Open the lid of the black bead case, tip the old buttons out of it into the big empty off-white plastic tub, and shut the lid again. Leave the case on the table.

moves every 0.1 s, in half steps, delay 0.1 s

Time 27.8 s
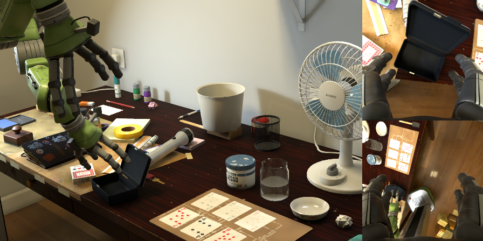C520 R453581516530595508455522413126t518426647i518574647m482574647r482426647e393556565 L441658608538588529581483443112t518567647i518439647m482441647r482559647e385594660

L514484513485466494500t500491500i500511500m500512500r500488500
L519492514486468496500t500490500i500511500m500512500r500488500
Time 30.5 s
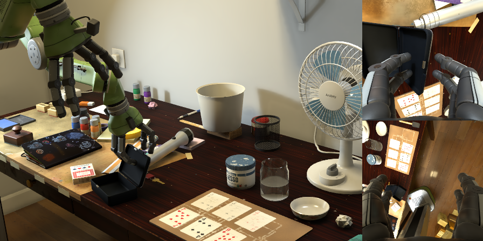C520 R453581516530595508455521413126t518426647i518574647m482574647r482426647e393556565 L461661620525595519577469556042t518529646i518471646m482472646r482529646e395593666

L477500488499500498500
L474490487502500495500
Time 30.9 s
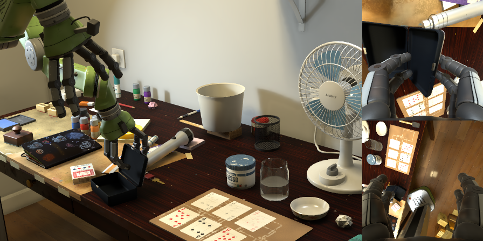C520 R453581516530595508455521413126t518426647i518574647m482574647r482426647e393556565 L455660617528594521575465555042t518529646i518471646m482472646r482529646e392593665

L460486477510500485500
L454492475508500486500
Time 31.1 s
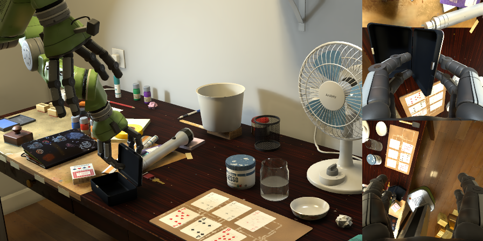C520 R453581516530595508455521413126t518426647i518574647m482574647r482426647e393556565 L451658614533591525573458554042t518529646i518471646m482471646r482529646e390593664

L453498473509500488500
L453506473509500491500
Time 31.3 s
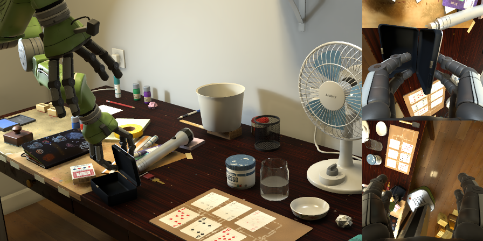C520 R453581516530595508455522413126t518426647i518574647m482574647r482426647e393556565 L446658611538588528571453552042t518529646i518471646m482471646r482529646e387593662

L455512477505500493500
L464520481505500493500
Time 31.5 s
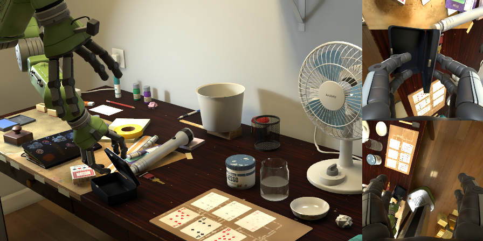C520 R453581516530595508455521413126t518426647i518574647m482574647r482426647e393556565 L442659608540586530570450551042t518529646i518471646m482471646r482529646e386593659

L472526486507500492500
L478526489506500490500
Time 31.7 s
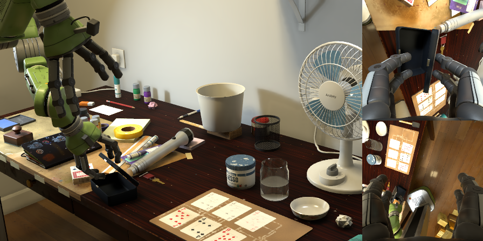C520 R453581516530595508455521413126t518426647i518574647m482574647r482426647e393556565 L439662606543584533568446550042t518529646i518471646m482471646r482529646e385592656

L482526492508500489500
L485528494508500489500
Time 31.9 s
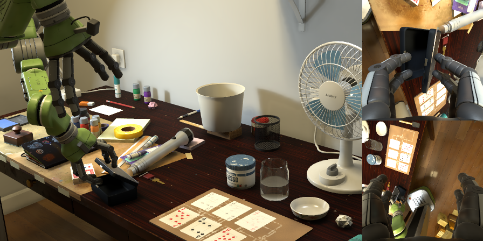C520 R453581516530595508455521413126t518426647i518574647m482574647r482426647e393556565 L437665605547581535565442548042t518529646i518471646m482471646r482529646e384592653

L488526495508500489500
L492526498506500490500
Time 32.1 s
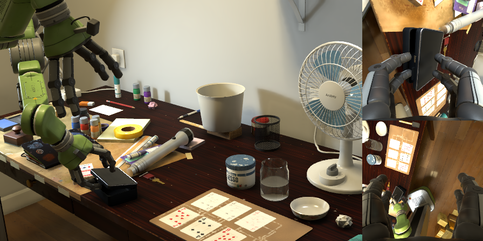C520 R453581516530595508455521413126t518426647i518574647m482574647r482426647e393556565 L436669605550578538563437546042t518529646i518471646m482471646r482529646e384591650

L495524498505500493500
L495522498502500495500
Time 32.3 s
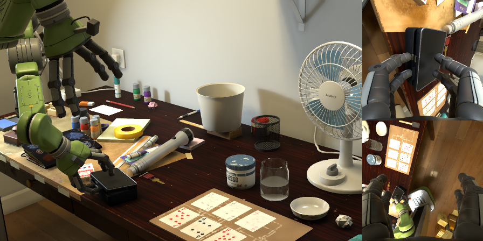C520 R453581516530595508455521413126t518426647i518574647m482574647r482426647e393556565 L436671604552575540561434545042t518529646i518471646m482471647r482529646e384590646

L492516498501502497500
L487508498
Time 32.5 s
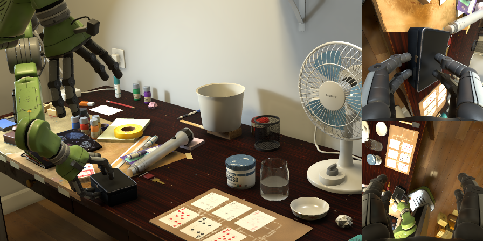C520 R453581516530595508455521413126t518426647i518574647m482574647r482426647e393556565 L435673604553574540560433544042t518529646i518471646m482471647r482529646e384590644

L485500494498500501500t500503500i500497500m500497500r500503500
L485482494493500508500t500508500i500491500m500491500r500509500
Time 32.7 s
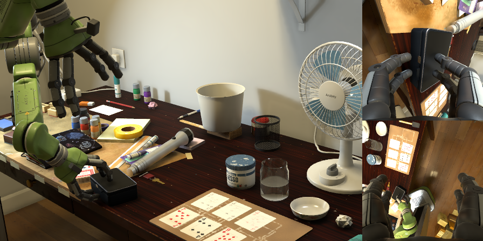C520 R453581516530595508455521413126t518426647i518574647m482574647r482426647e393556565 L434674603553575540560433544043t518530646i518471646m482471647r482529646e383589643

L487460498489500513500t500513500i500486500m500486500r500514500
L499438510489500513500t500517500i500483500m500483500r500517500e498518554
